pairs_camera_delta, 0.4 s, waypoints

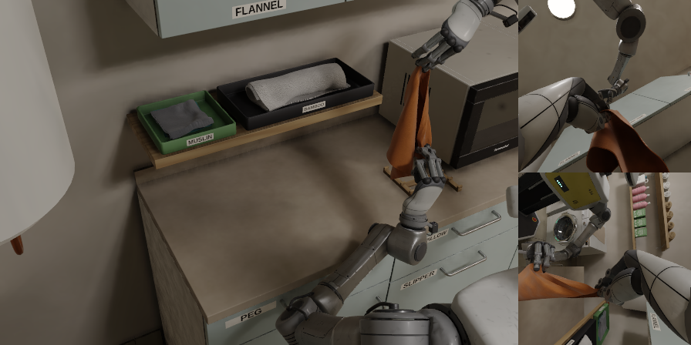R 367 -243 1177, -59 48 65, -37 56 -74, 0, tips 18 48 133, 27 54 136, 7 53 137, -12 51 132. L 390 -49 1274, -12 -94 33, -34 35 87, 0, tips 19 -54 130, 26 -62 137, 5 -53 132, -11 -46 60. Base. Camera 996, -1 -80 -61

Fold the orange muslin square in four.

R: position x=-14 y=-2 z=+24 rotation rx=-0.7 ry=+4.9 rz=+3.4 grip=+1 thumb thumb_x=+5 thumb_y=+36 thumb_z=-21 index index_x=-9 index_y=-25 index_z=-13 middle middle_x=-3 middle_y=-14 middle_z=-8 ring ring_x=+0 ring_y=+0 ring_z=+0 | L: position x=-1 y=+4 z=-6 rotation rx=-8.9 ry=-6.1 rz=+1.3 thumb thumb_x=+3 thumb_y=-26 thumb_z=-15 index index_x=-4 index_y=+25 index_z=-11 middle middle_x=+0 middle_y=+12 middle_z=-8 ring ring_x=+0 ring_y=+0 ring_z=+0 | base forward=+0 left=+0 turn_left=+0.0
